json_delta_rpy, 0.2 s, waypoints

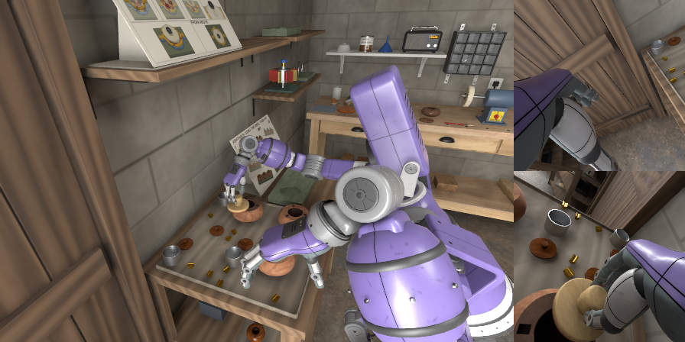R 629 -201 956, 0 0 -100, 42 91 0, 27, tips 16 23 124, 24 66 125, 6 64 126, -10 43 56. L 370 350 1202, 0 0 -100, -100 0 0, 96, tips 15 12 123, 21 -106 124, 4 -106 125, -13 -107 122. Base. Camera 336 680 1592, 20 -85 -49, -98 -22 -2

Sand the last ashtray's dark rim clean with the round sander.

{"right": {"position": {"x": -39.6, "y": 10.8, "z": -3.0}, "grip": 0.13, "thumb": {"thumb_x": 1.6, "thumb_y": 25.9, "thumb_z": -7.9}, "index": {"index_x": -2.6, "index_y": -12.1, "index_z": -3.9}, "middle": {"middle_x": -0.6, "middle_y": -11.9, "middle_z": -4.7}, "ring": {"ring_x": 0.0, "ring_y": -0.8, "ring_z": 0.3}}, "left": {"position": {"x": -0.1, "y": 0.0, "z": 0.0}}, "base": {"forward": 0.1, "left": 0.0, "turn_left": 0.0}}
